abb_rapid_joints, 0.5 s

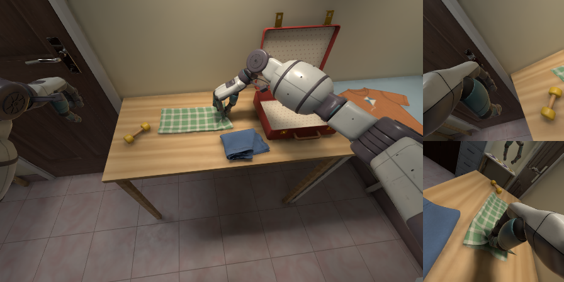R joints 82 37 -57 81 94 -71 -58, 771 -121 39, -1 5 -100, 3 100 5, 0, tips 18 50 153, 29 60 154, 4 59 154. L joints 41 47 -1 124 30 -84 34, 686 405 185, 20 4 -98, -96 -18 -21, 41, tips 22 -27 153, 29 -88 155, 6 -88 155. Torso joints 435. Base. Head -6 54. Camera 210 -8 600, 59 -6 -81, -10 -99 0
T_ROB_R: MoveAbsJ [81.8,36.9,-57.0,81.1,94.4,-71.3,-57.8], vmax, fine, tool0;
T_ROB_R: g_MoveTo 0.0;
T_ROB_R: Set_thumb [18.4,49.5,153.3];
T_ROB_R: Set_index [29.5,60.0,154.1];
T_ROB_R: Set_middle [3.7,59.0,153.8];
T_ROB_L: MoveAbsJ [41.2,47.4,-1.4,124.1,29.8,-83.8,33.6], vmax, fine, tool0;
T_ROB_L: g_MoveTo 40.6;
T_ROB_L: Set_thumb [21.6,-27.2,153.4];
T_ROB_L: Set_index [29.5,-88.3,154.9];
T_ROB_L: Set_middle [5.6,-88.1,155.0];
Set_torso [435.2];
Set_base [0.0,0.0,0.0];
Set_head [-6.0,54.0];

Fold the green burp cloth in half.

T_ROB_R: MoveAbsJ [81.0,37.0,-57.0,80.6,94.1,-70.8,-58.6], vmax, fine, tool0;
T_ROB_R: Set_thumb [25.7,86.0,136.4];
T_ROB_R: Set_index [28.4,37.5,143.1];
T_ROB_R: Set_middle [6.8,48.4,147.9];
T_ROB_L: g_MoveTo 41.0;
T_ROB_L: Set_thumb [21.6,-27.3,153.4];
T_ROB_L: Set_index [29.8,-88.8,154.7];
T_ROB_L: Set_middle [5.5,-88.2,154.9];
Set_base [0.1,0.1,0.0];
